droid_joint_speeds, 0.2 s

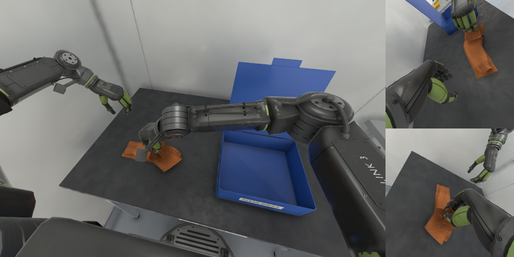R joints 90 -2 -96 100 63 -54 44, 347 207 907, 1 2 -100, 38 92 2, 0, tips 18 42 122, 22 58 126, 4 56 125, -12 50 122, -28 52 109. L joints 98 67 -103 70 131 -78 -81, 482 411 930, 0 1 -100, -21 98 1, 41, tips 15 -19 125, 21 -75 125, 4 -75 125, -13 -75 122, -28 -78 109. Torso joints 376. Base. Head 11 49. Camera 99 19 1342, 64 13 -75, 20 -98 0

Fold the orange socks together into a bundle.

[-0.61, -0.25, 0.19, -0.86, 0.40, 0.23, -1.60, 1.00, 0.000, 0.000, 0.000, 0.001, -0.005, 0.001, 0.000, 0.000, 0.000, 0.000, 0.000, 0.000, -0.004, -0.005, 0.000, 0.00, 0.00, 0.00, 0.01, 0.00, 0.00, 0.00, 0.57, 0.000, 0.000, 0.000, 0.000, 0.000, 0.000, 0.000, 0.000, 0.000, 0.000, 0.000, 0.000, 0.000, 0.000, 0.000, 0.000, 0.000, 0.000, 0.00, 0.00, 0.00]
